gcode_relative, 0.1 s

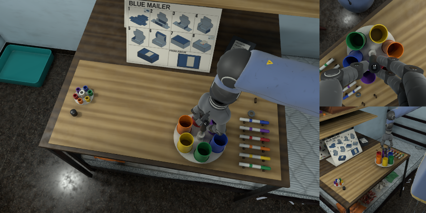R 602 -365 983, 2 4 -100, 77 64 4, 13, tips 0 -19 176, 15 18 178, -15 16 178. Base. Camera 268 -207 1797, 44 1 -90, 0 -100 -1

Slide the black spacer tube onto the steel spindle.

G91 G1 X-0.1 Y-0.1 Z-14.4 A0.0 B0.0 C0.0 S0.6
